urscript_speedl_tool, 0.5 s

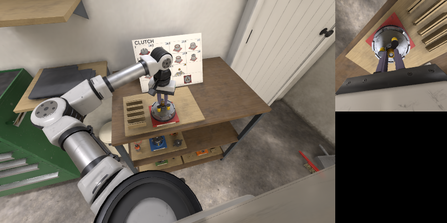R -23 472 451, 0 100 0, -98 0 20, 18. Camera 586, 0 77 64, 100 0 0

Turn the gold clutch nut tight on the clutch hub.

speedl(in_tool([0.000, 0.001, 0.000, 0.02, 0.01, 0.10]), a=5)
rq_move(181)
